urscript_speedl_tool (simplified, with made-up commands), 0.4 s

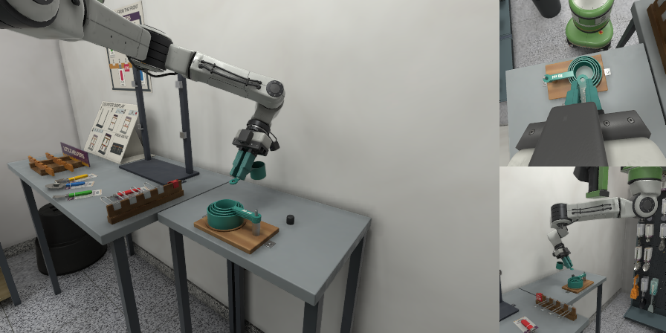R -33 250 689, -39 79 -47, -77 -1 63, 15. Base. Camera 388, 0 32 95, 100 1 0

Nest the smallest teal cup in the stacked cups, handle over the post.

speedl(in_tool([0.031, -0.056, 0.022, 0.69, 0.06, -0.84]), a=5)
rq_move(255)
set_base([0.000, 0.000, 0.000])
